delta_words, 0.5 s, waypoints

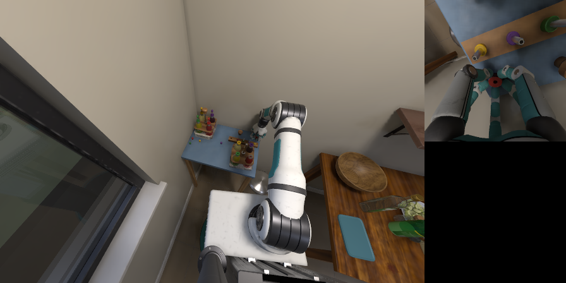R 349 921 648, 0 100 0, 0 0 100, 26, tips 0 -21 146, 19 -6 147, 12 17 146, -12 17 146, -19 -6 147. Base. Camera 945, 0 83 55, 100 0 0

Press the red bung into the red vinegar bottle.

R left 1 up 15 near 3 close 20t500515492i479506487m488483488r512482488l521507487 B500500500
